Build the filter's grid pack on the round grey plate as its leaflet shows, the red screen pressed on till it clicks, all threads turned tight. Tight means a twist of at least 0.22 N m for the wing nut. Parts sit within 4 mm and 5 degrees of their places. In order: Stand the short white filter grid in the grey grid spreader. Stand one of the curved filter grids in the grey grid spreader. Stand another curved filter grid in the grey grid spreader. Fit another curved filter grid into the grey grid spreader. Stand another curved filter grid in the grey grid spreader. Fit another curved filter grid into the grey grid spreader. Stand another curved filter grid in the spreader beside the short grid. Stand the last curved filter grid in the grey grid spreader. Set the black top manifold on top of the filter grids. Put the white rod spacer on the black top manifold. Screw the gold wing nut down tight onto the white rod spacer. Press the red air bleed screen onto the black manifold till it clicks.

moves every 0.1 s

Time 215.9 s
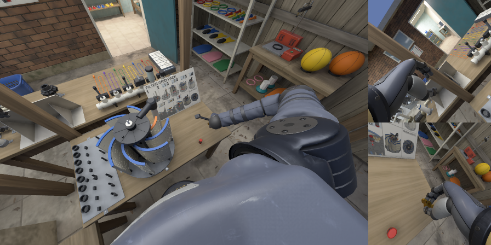C558 R544679359500600500533500595013t515532624i524559625m505560625r490541557l478541551e596579325 L316605317467586538518545413034t515478624i523429625m506429626r490460566l478461560e366543212 E470558

R467478491500482500500r500501499l500501499
R467478491500481500500
R467479491500481500500
R467478492500481501500e495493507
R467478491500481501500
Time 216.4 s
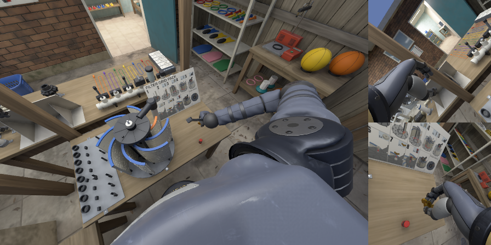C558 R526667355500600500498500600013t515532624i524559625m505560625r490542556l478542551e595577327 L316605317467586538518546413034t515478624i523429625m506429626r490460566l478461560e366543212 E470558

R467478491500481500500
R467479491499481500500
R467478491499481500500
R467478491500481500500
R466478491500482501500
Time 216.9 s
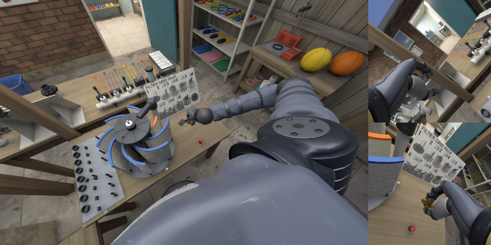C558 R510657350501600500466500594013t515532624i524559625m505560625r490542556l478542551e592575331 L316605317467586538518545413034t515478624i523429625m506429626r490460566l478461560e366543212 E470558

R467478491500482501500
R467478491500481500500e487494511
R467478491500481500500e486491513
R467478491500481500500t501519493i498490496r499501500
R467478491499481500500
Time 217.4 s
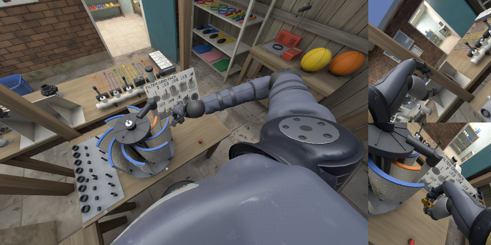C558 R490644345501600500433500574013t514532624i524558625m505560625r490543556l478542551e584572337 L316605317467586538518545413034t515478624i523429625m506429626r490460566l478461560e366543212 E470558

R467478491499482500500
R467478491500482501500
R467478491500481501500
R467478492500481500500
R467477491500481500500e474485513
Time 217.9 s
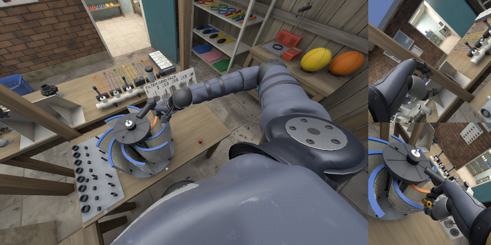C558 R472632340500600500412500547013t514531624i523558625m505560625r490543556l478542551e573568343 L316605317467586538518545413034t515478624i523429625m506429626r490460566l478461560e366543212 E470558

R467477491500481500500
R468478491500482500500
R467478491500482501500
R467478491500481501500
R467477491500481500500
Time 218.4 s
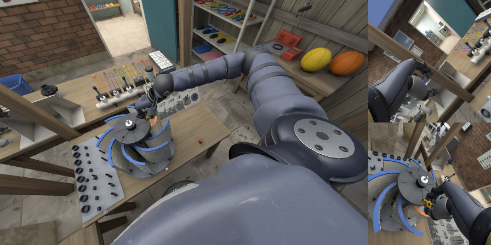C558 R454620335500600500401500514013t514531624i523558625m505560625r490543556l478542551e558560348 L316605317467586538518545413034t515478624i523429625m506429626r490460566l478461560e366543212 E470558

R467477491500481500500
R467478491500481500500
R468479491499481500500e466489501
R469479491499482501500e468489500
R471482492500483501500e468495498
